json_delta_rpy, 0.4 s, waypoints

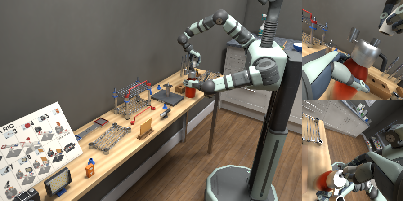R 436 -265 252, 1 -2 -100, -99 -14 -1, 20, tips 13 23 104, 18 54 105, 4 55 105, -10 50 102. L 448 -254 121, 14 -95 -26, -99 -14 -1, 81, tips 13 10 103, 17 -89 104, 3 -89 105, -10 -90 102. Base. Camera 428 1490 914, 16 -86 -49, -98 -18 1

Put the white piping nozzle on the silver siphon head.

{"right": {"position": {"x": -0.2, "y": 0.4, "z": 0.7}, "grip": 0.06, "thumb": {"thumb_x": 3.0, "thumb_y": 18.0, "thumb_z": -6.0}, "index": {"index_x": -0.7, "index_y": -10.8, "index_z": -3.7}, "middle": {"middle_x": 0.0, "middle_y": -7.0, "middle_z": -3.0}, "ring": {"ring_x": 0.0, "ring_y": 0.2, "ring_z": 0.1}}, "left": {"position": {"x": 1.8, "y": -12.1, "z": -3.5}, "rotation": {"roll": 0.6, "pitch": -0.2, "yaw": 0.2}, "thumb": {"thumb_x": -0.4, "thumb_y": -1.2, "thumb_z": 0.9}, "index": {"index_x": 0.0, "index_y": 0.9, "index_z": 0.5}, "middle": {"middle_x": 0.0, "middle_y": 7.0, "middle_z": 0.0}, "ring": {"ring_x": 0.1, "ring_y": 8.3, "ring_z": 0.1}}, "base": {"forward": -0.2, "left": -0.2, "turn_left": 0.0}}
